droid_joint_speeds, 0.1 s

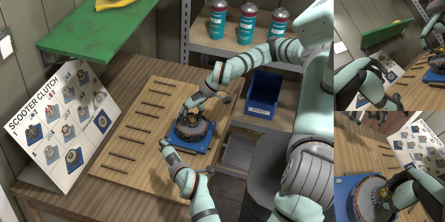R joints 34 56 -43 128 62 -79 59, 411 -151 97, 0 1 -100, 85 52 0, 20, tips 14 22 104, 20 55 105, 5 55 104. L joints 14 37 -36 122 25 -33 43, 430 52 116, 36 -54 -76, -72 36 -60, 33, tips 13 -8 92, 13 -70 92, 6 -37 62. Torso joints 277. Base. Camera 155 796 1043, 26 -69 -68, -94 -35 0

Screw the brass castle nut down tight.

[0.01, -0.31, -0.05, 0.13, -0.26, -1.03, 1.47, 0.94, 0.002, 0.016, -0.009, 0.000, 0.000, 0.000, 0.000, 0.000, 0.000, 0.00, 0.00, 0.00, 0.00, 0.00, 0.00, 0.00, 0.59, 0.000, 0.000, 0.000, 0.000, 0.000, 0.000, 0.000, 0.000, 0.000, 0.000, 0.000, 0.000, 0.00]
